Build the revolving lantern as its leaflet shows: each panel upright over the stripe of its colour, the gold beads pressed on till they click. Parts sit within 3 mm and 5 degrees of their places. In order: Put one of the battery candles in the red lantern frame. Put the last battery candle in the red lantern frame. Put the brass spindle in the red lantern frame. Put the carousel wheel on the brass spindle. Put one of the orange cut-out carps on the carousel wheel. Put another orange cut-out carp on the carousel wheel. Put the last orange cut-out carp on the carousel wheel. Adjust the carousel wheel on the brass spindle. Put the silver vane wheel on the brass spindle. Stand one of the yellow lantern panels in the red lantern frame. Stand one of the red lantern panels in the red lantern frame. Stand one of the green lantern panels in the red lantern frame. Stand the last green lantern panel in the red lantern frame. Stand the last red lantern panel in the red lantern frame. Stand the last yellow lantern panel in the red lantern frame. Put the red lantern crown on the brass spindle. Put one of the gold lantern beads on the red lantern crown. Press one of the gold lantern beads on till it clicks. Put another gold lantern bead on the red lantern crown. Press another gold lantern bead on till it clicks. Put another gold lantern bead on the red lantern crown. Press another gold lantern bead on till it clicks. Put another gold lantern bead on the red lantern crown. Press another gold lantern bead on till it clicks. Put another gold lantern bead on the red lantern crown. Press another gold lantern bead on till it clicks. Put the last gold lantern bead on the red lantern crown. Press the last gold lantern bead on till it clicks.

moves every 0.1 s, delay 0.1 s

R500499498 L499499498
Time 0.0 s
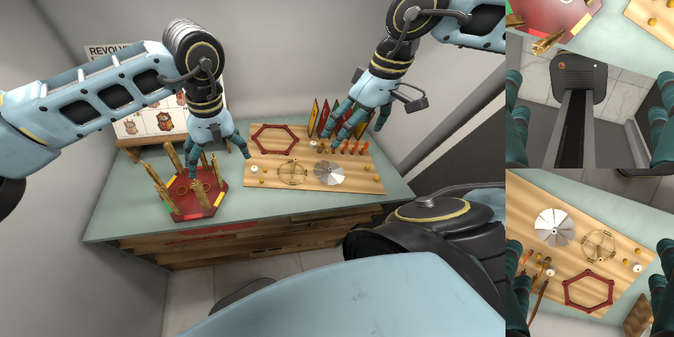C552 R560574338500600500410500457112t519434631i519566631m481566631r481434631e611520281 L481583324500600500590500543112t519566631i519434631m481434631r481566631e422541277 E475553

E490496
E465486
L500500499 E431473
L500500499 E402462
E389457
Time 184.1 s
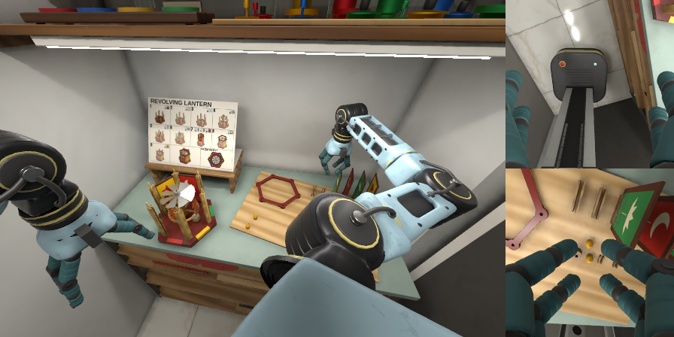C539 R582614395503600507599498486019t519482631i519517631m481517631r481483631e588568316 L435587294500600500550500587112t519566631i519434631m481434631r481566631e412544222 E440539

R539509510501520499500
R530507508501516499500
R518504504
hold
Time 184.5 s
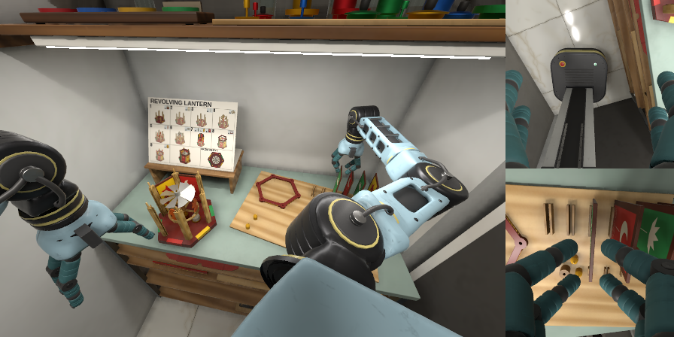C539 R594617399505600506593498464019t519482631i519517631m481517631r481483631e586568319 L435587294500600500550500587112t519566631i519434631m481434631r481566631e412544222 E440539

hold
hold
hold
R499504500
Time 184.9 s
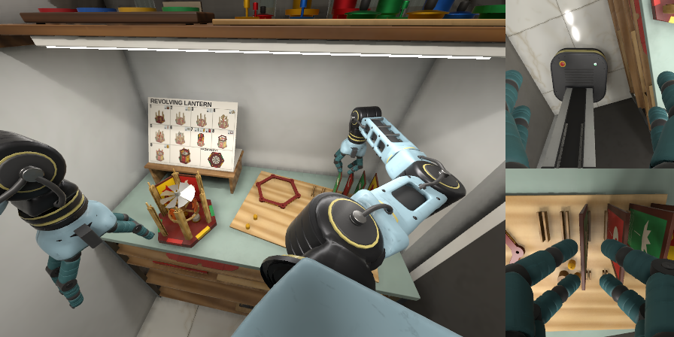C539 R595617399505600506593497463019t519482631i519517631m481517631r481483631e586567319 L435587294500600500550500587112t519566631i519434631m481434631r481566631e412544222 E440539

R497508501500501499500
R496514502e496508503
R497517501e497507502
R498518500e497508502
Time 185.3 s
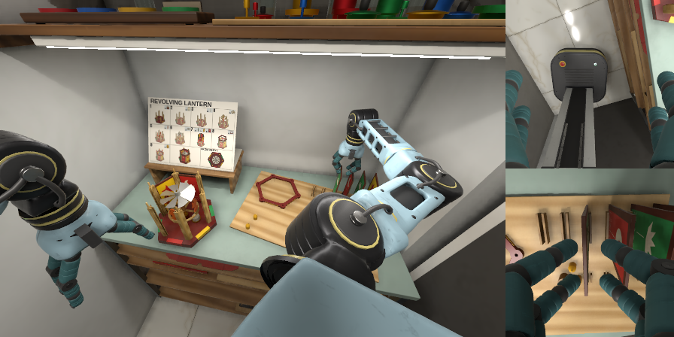C539 R594621400506600506592496462019t519482631i519517631m481517631r481483631e586569320 L435587294500600500550500587112t519566631i519434631m481434631r481566631e412544222 E440539

R499517499
R500512498
hold
hold
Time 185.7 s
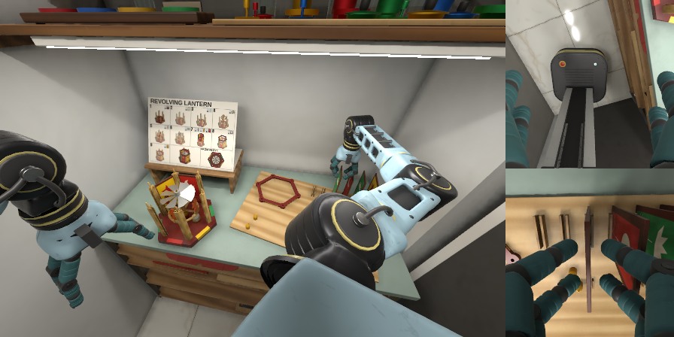C539 R594626400506600506592496462019t519482631i519517631m481517631r481483631e585570320 L435587294500600500550500587112t519566631i519434631m481434631r481566631e412544222 E440539

hold
hold
Rt500505500i500495500m500494500r500506500
hold
Rt500505500i500495500m500494500r500506500
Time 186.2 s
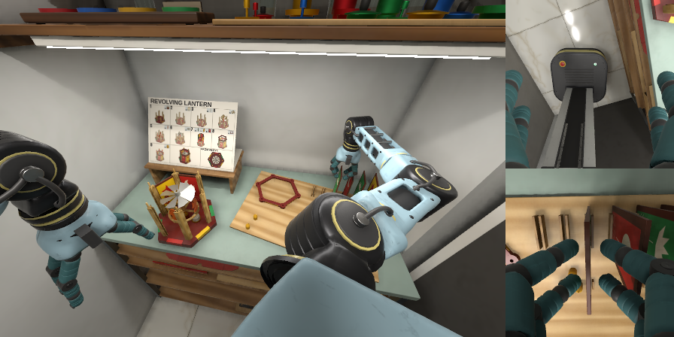C539 R594626400506600506592496462013t519486631i519515631m481514631r481486632e585570320 L435587294500600500550500587112t519566631i519434631m481434631r481566631e412544222 E440539

Rt500505500i500495500m500494500r500506500
Rt500505500i500495500m500494500r500506500
Rt500505500i500495500m500494500r500506500
Rt500505500i500495500m500499499r500501499
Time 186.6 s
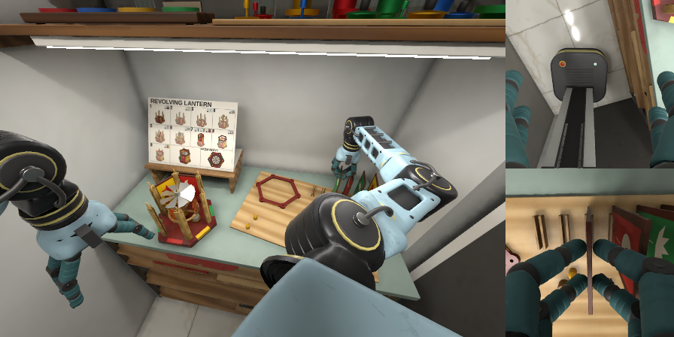C539 R594626400506600506592496462002t519491631i519510631m481509632r481491632e585570320 L435587294500600500550500587112t519566631i519434631m481434631r481566631e412544222 E440539

Rt500501500i500499500m500497499r500503499
Rt500510495i500485492m500482491r500518491
Rt500519488i500471481m500468480r500531480
Rt500525483i500463472m500461470r500538470
Rt500524484
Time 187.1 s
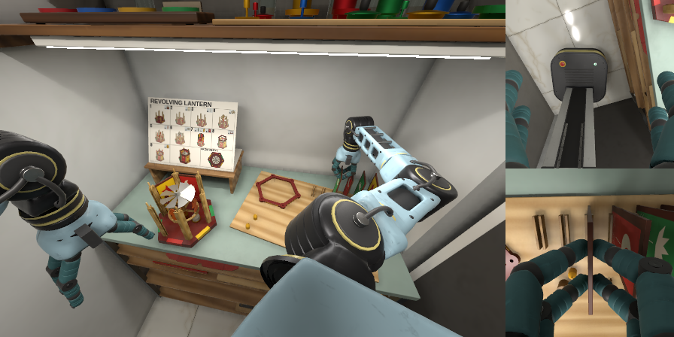C539 R594626400506600506592496462000t519494630i519507630m481507631r481494631e585570320 L435587294500600500550500587112t519566631i519434631m481434631r481566631e412544222 E440539

R500493499t500523485i500465473r500537471
R499484499
R490476495501499500500
R473473489501497500500
R457474482500496500500e506502487
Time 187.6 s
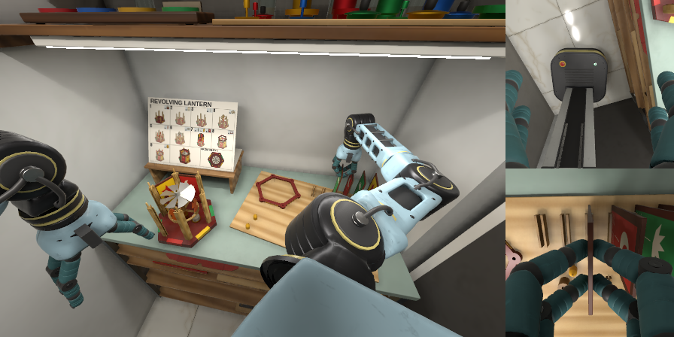C539 R592621400506600506593496463000t519494630i519507630m481507631r481494631e586569318 L435587294500600500550500587112t519566631i519434631m481434631r481566631e412544222 E440539

R444475477500494500500
R437476475500494501500
R434477474500493501500
R433478473499493501500e503489498
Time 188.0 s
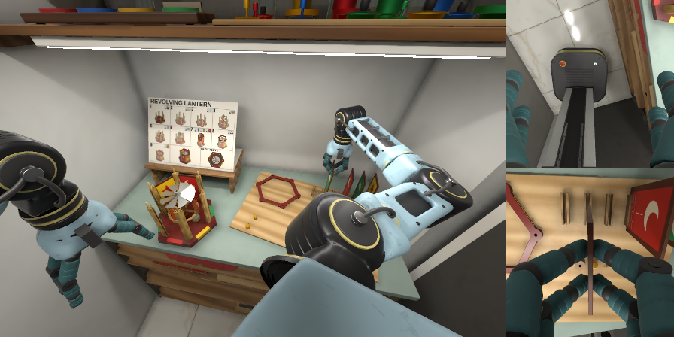C539 R576614394507599508595496468000t519494630i519507630m481507631r481494631e588569315 L435587294500600500550500587112t519566631i519434631m481434631r481566631e412544222 E440539

R432478473499493501500e502481503
R432478473499493501500e499478509
R432478472499493501500e496483513
R432478472499493501500e494481516
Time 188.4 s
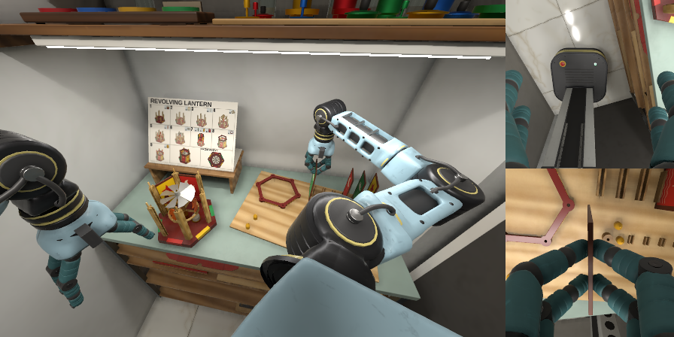C539 R555607386506599509597496475000t519494630i519507630m481507631r481494631e589564316 L435587294500600500550500587112t519566631i519434631m481434631r481566631e412544222 E440539

R432478472499493501500e489483523
R432478472499493501500e486483527
R432478473499493501500e483484531
R431478473499493501500e478487535
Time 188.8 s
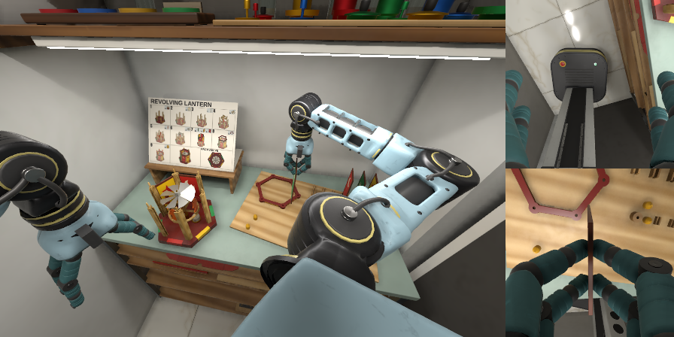C539 R534600378506599509598496482000t519494630i519507630m481507631r481494631e585558323 L435587294500600500550500587112t519566631i519434631m481434631r481566631e412544222 E440539

R432478473499493501500
R432478472499492501500
R432478473499493501500
R431478472499493501500
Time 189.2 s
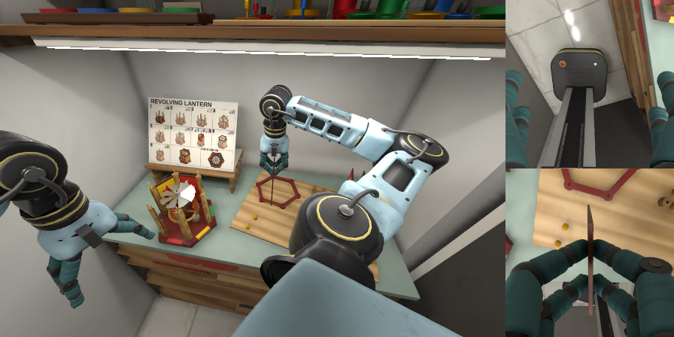C539 R513594370505600509599496490000t519494630i519507630m481507631r481494631e576556335 L436587294500600500550500587112t519566631i519434631m481434631r481566631e412544222 E440539

R431478472499493501500
R432477472499493501500
R432477472500493501500
R434478473500493501500
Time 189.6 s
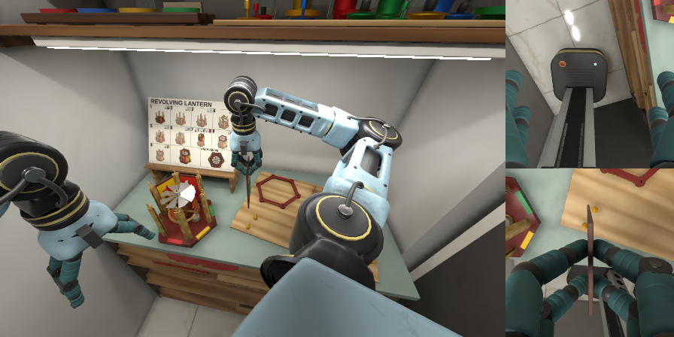C539 R492587362504600508600496497000t519494630i519507630m481507631r481494631e560554347 L436587294500600500550500587112t519566631i519434631m481434631r481566631e412544222 E440539

R438480475500493501500t500522486r500537472
R447482478500494501500
R458486482500495501500
R472490487
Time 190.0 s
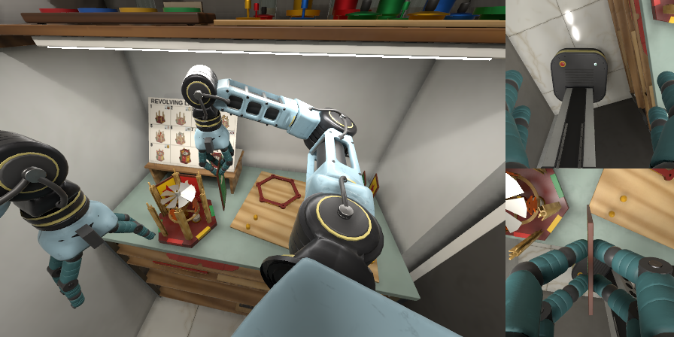C539 R473581355504600508600496505000t519494630i519507630m481507631r481494631e541553354 L436587294500600500550500587112t519566631i519434631m481434631r481566631e413544222 E440539

R485494492
hold
hold
hold
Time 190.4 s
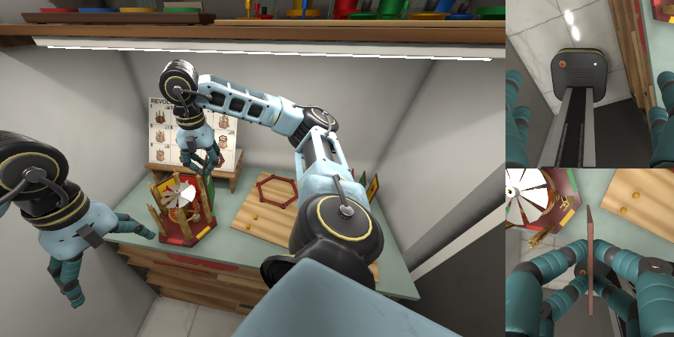C539 R468579352503600508600497506000t519494630i519507630m481507631r481494631e537553354 L436587294500600500550500587112t519566631i519434631m481434631r481566631e413544222 E440539

R500499498
hold
R500499498 B502503497
B507511487
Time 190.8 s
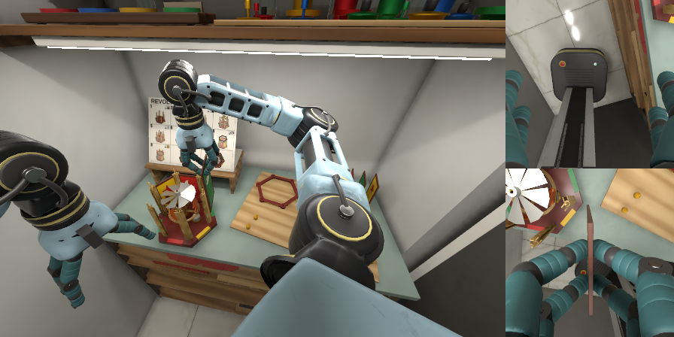C539 R468579352502600508600497506000t519494630i519507630m481507631r481494631e537553354 L436587294500600500550500587112t519566631i519434631m481434631r481566631e412544222 E440539

B514523473
B521535460
B528544450
B533550443
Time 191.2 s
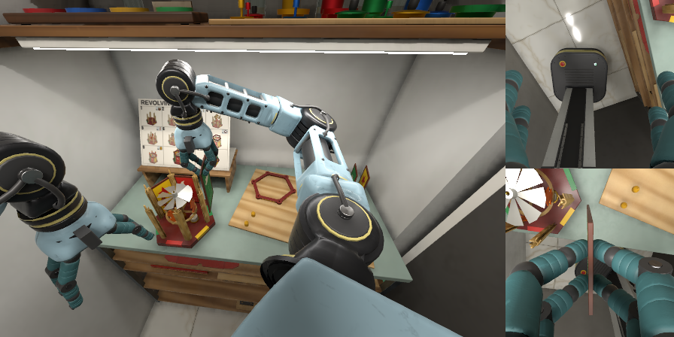C539 R467579352502600509600497507000t519494630i519507630m481507631r481494631e535553354 L435587294500600500550500587112t519566631i519434631m481434631r481566631e411545221 E440539

B535553439
B534552439
B531548443
B526542452
